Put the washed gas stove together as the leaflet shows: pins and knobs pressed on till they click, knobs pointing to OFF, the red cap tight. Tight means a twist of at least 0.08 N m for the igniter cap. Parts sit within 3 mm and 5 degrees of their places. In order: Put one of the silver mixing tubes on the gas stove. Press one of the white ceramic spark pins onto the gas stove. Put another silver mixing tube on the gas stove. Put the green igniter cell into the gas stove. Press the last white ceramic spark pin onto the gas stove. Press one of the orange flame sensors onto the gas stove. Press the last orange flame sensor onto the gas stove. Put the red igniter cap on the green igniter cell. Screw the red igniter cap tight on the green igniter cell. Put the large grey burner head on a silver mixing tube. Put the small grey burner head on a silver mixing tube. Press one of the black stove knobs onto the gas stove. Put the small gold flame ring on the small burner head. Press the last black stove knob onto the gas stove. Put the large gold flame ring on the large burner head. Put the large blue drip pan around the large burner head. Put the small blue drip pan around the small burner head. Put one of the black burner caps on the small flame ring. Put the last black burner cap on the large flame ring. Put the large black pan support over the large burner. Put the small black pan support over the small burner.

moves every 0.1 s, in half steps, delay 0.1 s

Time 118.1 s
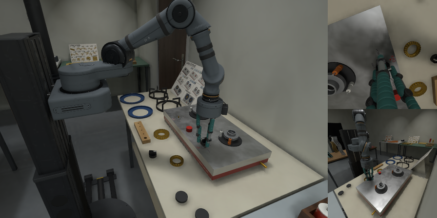C527 R547620411500600500428500430036e518495419

R500512500
R500512500
R500510500
R500510500
R500514500
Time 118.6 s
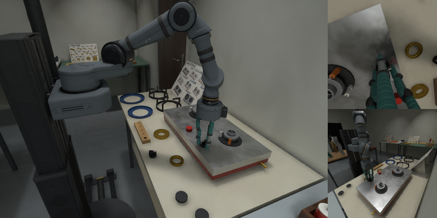C527 R547622411500600500428500430036e519498419

R500518500
R500520500
hold
R500520500
hold
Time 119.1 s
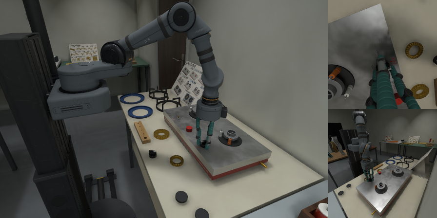C527 R548623411500600500428500430036e519498419

hold
R500508500
R500500500
R500498500
hold
hold
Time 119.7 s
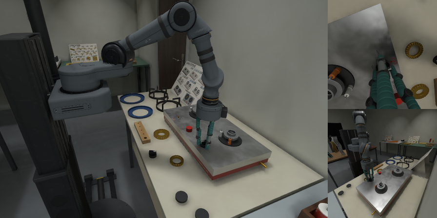C527 R548623411500600500428500430036e519498419

R500498500500500500510
hold
hold
hold
hold
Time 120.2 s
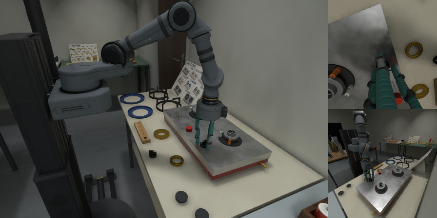C527 R548622411500600500428500430046e519497419

hold
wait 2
R500484500
R499464501500500500533
R494440500
R487424499
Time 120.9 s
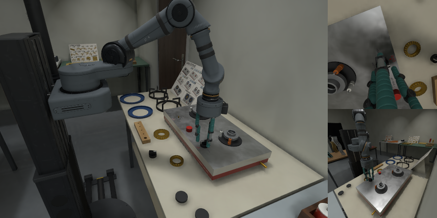C527 R547615411500600500428500430053e516492420

R462428493500494500500
R432442489501490501500
R411472485501486501500
R402504482500484503500
R414542485500482503500
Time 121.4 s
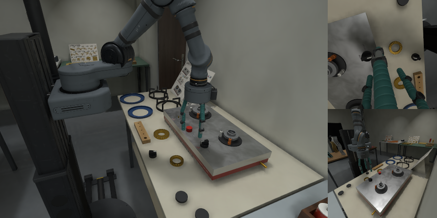C527 R532603409501600500434501425079e504479420

R433570491500480503500
R456590493499480501500
R475598495499480501500
R484594499499482501500
R490586499500482500500
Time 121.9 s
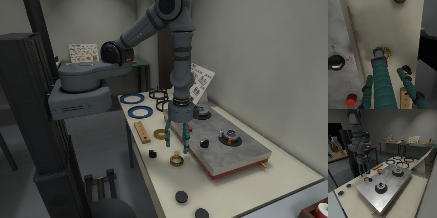C527 R518627407500600500450500413079e512494410

R494562500500484500500
R496540499500488500500
R499520499
R500506500500498500500
hold
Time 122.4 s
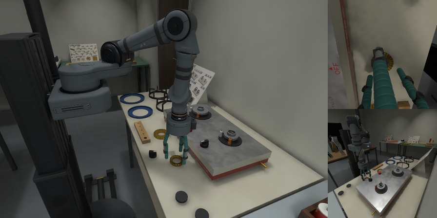C527 R517637407500600500458500409079e516504408

hold
hold
R500512500
R499522501
R499524501
R500520500
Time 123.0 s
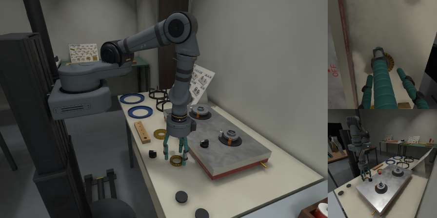C527 R517640407499600501459500409079e517507407

R501512499
R500506500
hold
hold
R500500500500500500460
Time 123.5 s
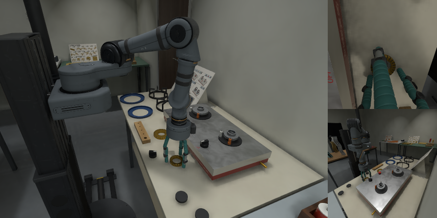C527 R517642407500600500459500409079e518509407

R500500500500500500460
R500500500500500500460
R500500500500500500460
R500500500500500500460
R500500500500500500490
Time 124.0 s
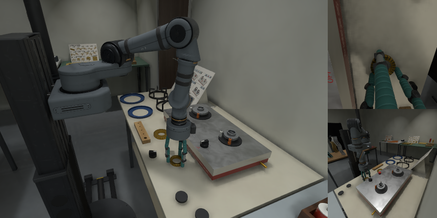C527 R517642407500600500459500409062e518509407

R500500500500500500490
R500500500500500500490
hold
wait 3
R503482500
R504462501
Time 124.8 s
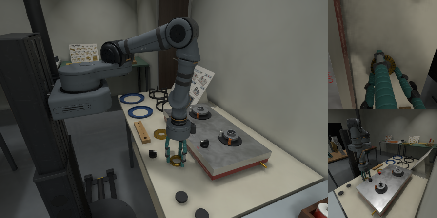C527 R517642407500600500459500409062e518509407

R511438503
R518420507
R530408510500500500500
R543408511e476420530
R562424517
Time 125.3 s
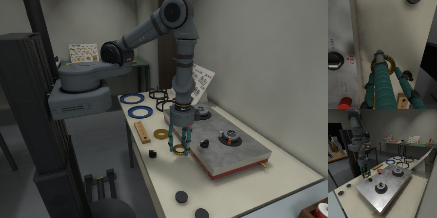C527 R522622408500600500459500409062e511488414

R582444522
R598466526
R603480529
R603488529
R606490529
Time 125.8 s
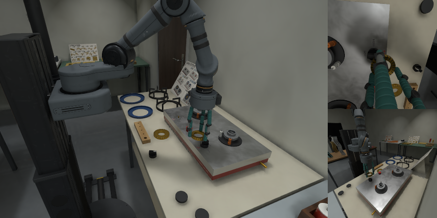C527 R546611414499600500459499409062e516489422

R605492528
R605492528
R596496525
R586500523
R565504516
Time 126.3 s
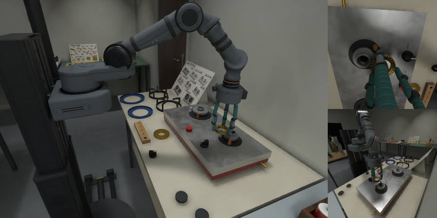C527 R573609421498600500459499409062e527503425

R543506511
R523504505
R508500500
hold
hold
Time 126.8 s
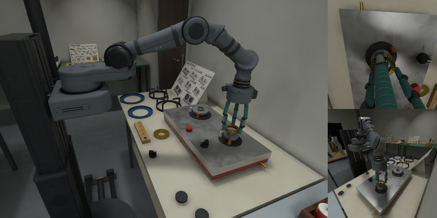C527 R581610423500600500459500409062e530508425

hold
hold
R501504501
R501510501
R500516500
R501518499
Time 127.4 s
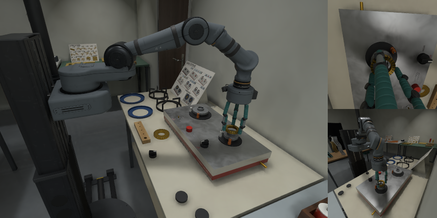C527 R581611423500600500459500409062e530509425

R501518499
R500518500
R500514500
R500506500
hold
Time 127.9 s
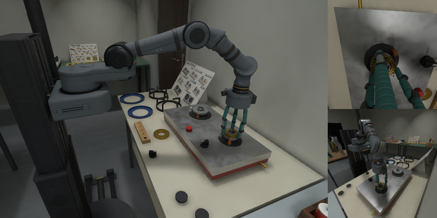C527 R581616423500600500459500409062e531512425

hold
R500502500500498500510
hold
R500502500500500500500
hold
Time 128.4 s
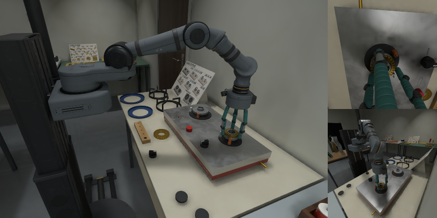C527 R581616423500600500459500409072e531512425

hold
hold
R500484500500500500481
R494468500
R473456499
R445458496
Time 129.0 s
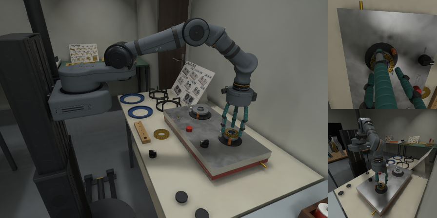C527 R579611423500600500459500409060e529506425

R421470495500498500500
R404488492500492500500
R397502491499482501500
R397508491499470501500
R395512492499460504500
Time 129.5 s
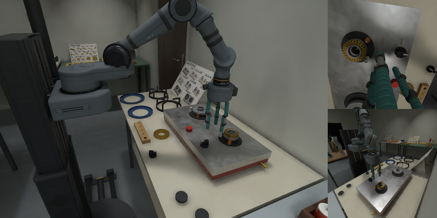C527 R555608421502600500471501404053e516488425

R397514491499454504500
R397518491500450503500
R397524491500446503500
R401530492499442504500
R404536492497440503500e491510492
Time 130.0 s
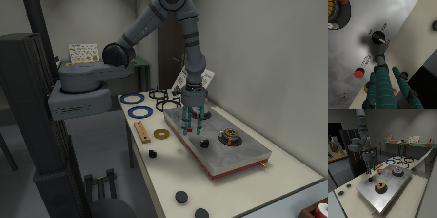C527 R527613419501600500519500402053e510482423

R404542492499442501500e487524487
R404544495500442503500
R407544492500442503500
R412542489499446501500e487546462
R418542489499452501500
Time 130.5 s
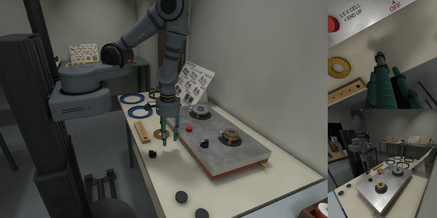C527 R502624418501600501567500426053e508492414

R424538495497456503500e466546472
R445532496497460503500e469538483
R467524496499466501500
R486514497499480501500
hold
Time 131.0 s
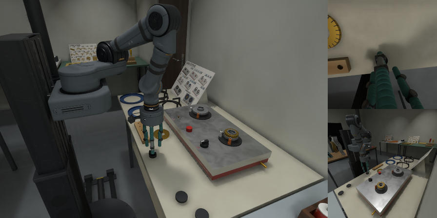C527 R489632417500600501587500451053e503501407

Re485492521
hold
hold
hold
hold
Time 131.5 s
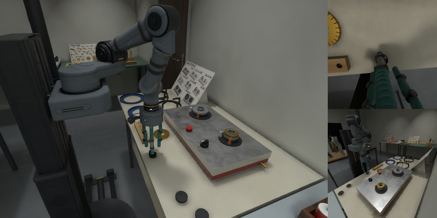C527 R489632417500600500587500451053e502501409

hold
R500510500
R500522500
R500532500
R499536501
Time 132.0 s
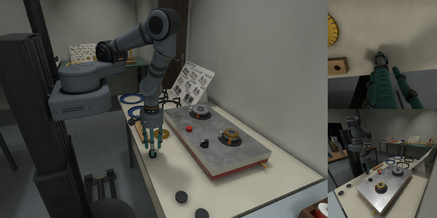C527 R489636417500600500587500451053e503505408

R500530500
R500522500
R500512500
R500506500
hold
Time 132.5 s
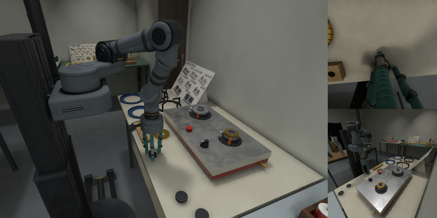C527 R489641417500600500587500451053e505511407

Re459486524
R500500500500500500460
R500500500500500500460
R500500500500500500460
R500500500500500500460
R500500500500500500460
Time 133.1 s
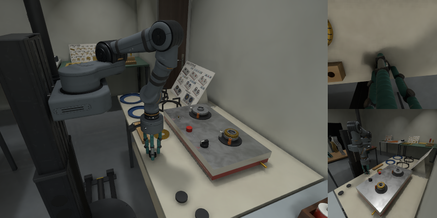C527 R489641417500600500587500451037e505511407

hold
hold
Re459486524
Re459486524
Re459486524
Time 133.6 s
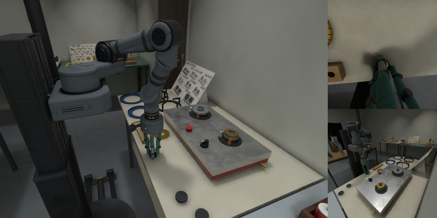C527 R489641417500600500587500451035e505511407

Re459486524
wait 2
R500494500
R501486501e492482509
R506482508e485474524
R509480517e483470540
R514478525
R519476532
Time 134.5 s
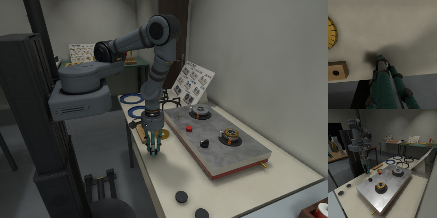C527 R491637419500600500587500451035e502505414

R523476539500504500500
R527476544500512500500
R527476544500530500500
R526476545501548499500
R527476546501564499500
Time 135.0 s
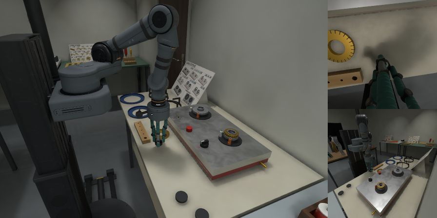C527 R497631430499600499578500438035e502497431

R527476546501574499500
R526478545501580499500
R527478544501584499500
R526478542503586500500e475486540
R524478541503584500500e473488536
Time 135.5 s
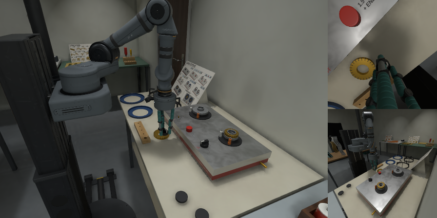C527 R504625441500600499525499403035e498493443

R529478542501588499500e468490538
R527480546499594499500e478492543
R529480548500596500500e479496538
R530482549501596499500e482496535
R527484549501592499500
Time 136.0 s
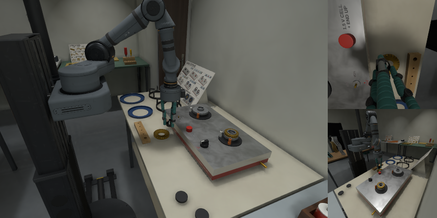C527 R512619454499600500438499422035e491490455

R527486549501586499500
R529488548501578499500
R529490548501572499500
R526492545500558500500
R524496541501544499500
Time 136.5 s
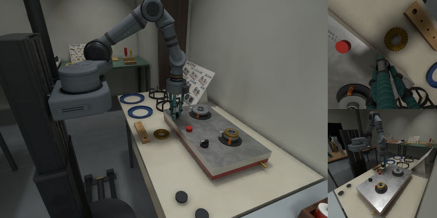C527 R520616466500600500401500484035e490491463

R520500534501528499500
R516504527
R511508517500502500500
R506510508
R501508501
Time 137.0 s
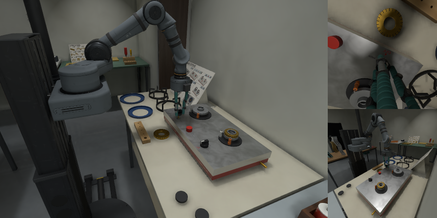C527 R524617474500600499400500501035e492494467

hold
R500500500
hold
hold
R500502500
R500506500500498500500
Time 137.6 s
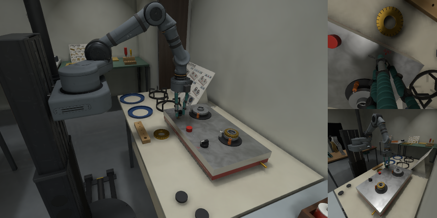C527 R524618474500600500400500501035e492495467

R500508500499496501500
R500510500
R500512500
R499512499
R500510500
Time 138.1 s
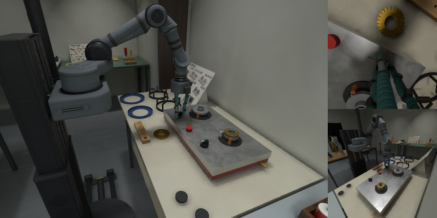C527 R524621474499600499400499499035e493497468

R500510500
R500512500
R500512500
R500512500
R500518500
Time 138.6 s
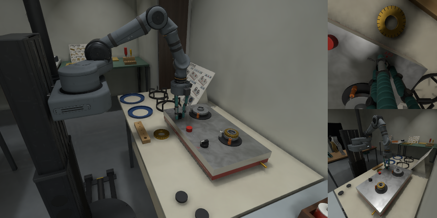C527 R524622474499600499400499499035e494498468

R500520500
R500520500500500500500
hold
hold
R500508500
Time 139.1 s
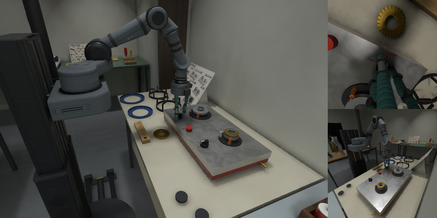C527 R524622474499600499400499499035e495499468

R499500501
R499496501
hold
hold
R499500499
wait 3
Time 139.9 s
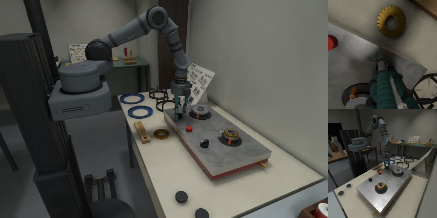C527 R524622474499600499400499499035e494498467

R500500500
hold
hold
hold
R500500500500500500510
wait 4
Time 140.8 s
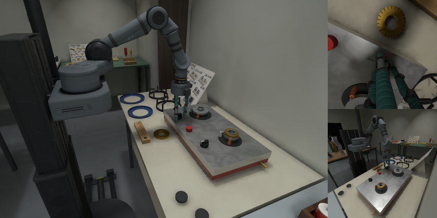C527 R524622474499600500400499499046e494498467

hold
R500484500
R500464500500500500540
R496444499501496499540
R487432493501488499540
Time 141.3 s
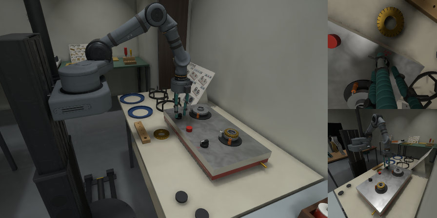C527 R524616474500600500400500498052e491493467

R466432480500468500540
R446446466499448501540
R428470457499432501536
R420496453499422501500
R425526454499420501500
